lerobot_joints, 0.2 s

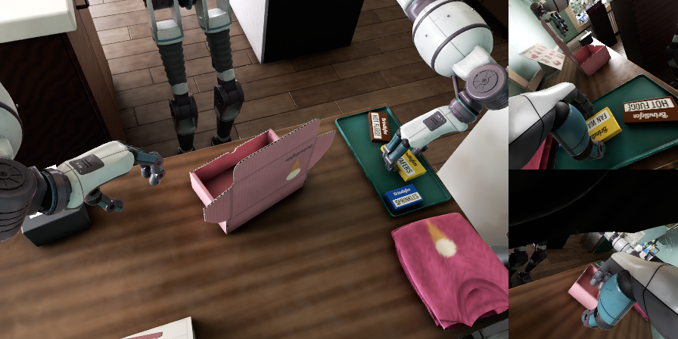R joints 71 51 -57 68 121 -96 -97, 685 -353 204, -4 25 -97, -34 90 25, 56, tips 21 20 153, 30 96 155, 6 96 155. L joints 57 33 -37 61 84 -86 -82, 755 287 41, 0 0 -100, 3 100 0, 55, tips 22 -18 153, 30 -93 154, 6 -93 154. Torso joints 549. Base. Camera 1097 -327 835, -48 26 -84, 42 91 4
{"right_j1.pos": 71.2, "right_j2.pos": 50.5, "right_j3.pos": -56.7, "right_j4.pos": 67.6, "right_j5.pos": 121.0, "right_j6.pos": -95.8, "right_j7.pos": -96.8, "right_grip.pos": 47, "right_thumb_x.pos": 21.3, "right_thumb_y.pos": 19.6, "right_thumb_z.pos": 153.3, "right_index_x.pos": 30.1, "right_index_y.pos": 95.9, "right_index_z.pos": 154.5, "right_middle_x.pos": 6.0, "right_middle_y.pos": 96.2, "right_middle_z.pos": 154.8, "left_j1.pos": 57.4, "left_j2.pos": 33.0, "left_j3.pos": -36.9, "left_j4.pos": 61.0, "left_j5.pos": 83.9, "left_j6.pos": -85.9, "left_j7.pos": -82.4, "left_grip.pos": 46, "left_thumb_x.pos": 21.7, "left_thumb_y.pos": -17.8, "left_thumb_z.pos": 153.3, "left_index_x.pos": 30.0, "left_index_y.pos": -93.1, "left_index_z.pos": 154.3, "left_middle_x.pos": 5.8, "left_middle_y.pos": -92.8, "left_middle_z.pos": 154.3, "t1.pos": 549.5, "forward.pos": 0.0, "left.pos": 0.0, "turn_left.pos": 0.0}

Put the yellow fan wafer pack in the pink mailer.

{"right_j1.pos": 71.1, "right_j2.pos": 50.4, "right_j3.pos": -56.7, "right_j4.pos": 67.4, "right_j5.pos": 121.0, "right_j6.pos": -95.8, "right_j7.pos": -96.9, "right_grip.pos": 47, "right_thumb_x.pos": 21.4, "right_thumb_y.pos": 19.8, "right_thumb_z.pos": 153.7, "right_index_x.pos": 30.0, "right_index_y.pos": 96.2, "right_index_z.pos": 153.9, "right_middle_x.pos": 6.0, "right_middle_y.pos": 96.3, "right_middle_z.pos": 154.9, "left_j1.pos": 58.4, "left_j2.pos": 34.6, "left_j3.pos": -35.8, "left_j4.pos": 66.2, "left_j5.pos": 84.6, "left_j6.pos": -88.5, "left_j7.pos": -77.4, "left_grip.pos": 34, "left_thumb_x.pos": 22.4, "left_thumb_y.pos": -30.2, "left_thumb_z.pos": 152.3, "left_index_x.pos": 29.9, "left_index_y.pos": -86.0, "left_index_z.pos": 153.4, "left_middle_x.pos": 5.9, "left_middle_y.pos": -87.4, "left_middle_z.pos": 153.2, "t1.pos": 550.3, "forward.pos": 0.0, "left.pos": 0.1, "turn_left.pos": 0.0}
